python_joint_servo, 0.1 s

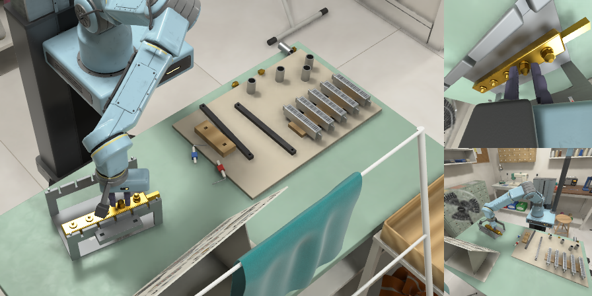R joints 0 54 -57 92 30 74 125, 531 -302 50, 0 0 -100, 59 80 0, 20. Torso joints 518. Camera 1408 -803 1369, -48 45 -75, 66 75 3
arm.servo_j([-0.003, 0.948, -0.993, 1.598, 0.518, 1.288, 2.189])
arm.gripper.move(0.020)
torso.move(0.518)

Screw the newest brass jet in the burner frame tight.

arm.servo_j([0.065, 0.892, -0.854, 1.575, 0.423, 1.214, 1.815])
